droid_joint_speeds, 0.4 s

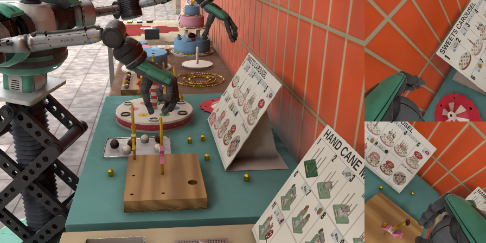R joints 107 68 -95 78 100 -60 -11, 597 -398 207, 0 0 -100, 94 34 0, 18, tips 13 23 124, 21 55 125, 6 57 125, -10 40 66, -22 39 59. L joints 98 49 -73 71 -101 72 -170, 656 297 260, -1 0 -100, -98 20 1, 96, tips 15 12 123, 21 -106 124, 4 -106 125, -13 -107 122, -28 -104 102. Torso joints 256. Base. Camera 858 -1389 573, -19 91 -37, 98 20 -1

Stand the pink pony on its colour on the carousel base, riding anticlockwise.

[-0.04, 0.05, -0.02, 0.24, -0.12, 0.09, 0.22, 0.81, 0.000, 0.000, 0.000, 0.000, 0.000, 0.000, 0.000, 0.000, 0.000, 0.000, 0.000, 0.000, 0.000, 0.000, 0.000, 0.00, 0.00, 0.00, 0.00, 0.00, 0.00, 0.00, 0.00, 0.000, 0.000, 0.000, 0.000, 0.000, 0.000, 0.000, 0.000, 0.000, 0.000, 0.000, 0.000, 0.000, 0.000, 0.000, 0.000, 0.000, 0.000, 0.000]
